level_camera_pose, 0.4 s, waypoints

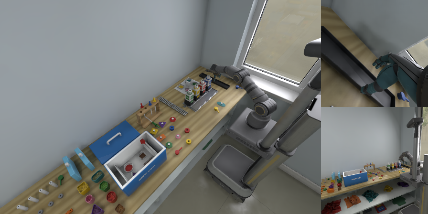R 500 1009 1277, 4 100 3, 72 -5 69, 64, tips 13 1 105, 20 77 105, 6 77 105. Base. Camera 1059, -5 74 67, 100 6 0
R625752569504600503572495569064t500500500i500500500m500500500 B500500500

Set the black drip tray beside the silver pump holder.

R625759569504600503573495569064
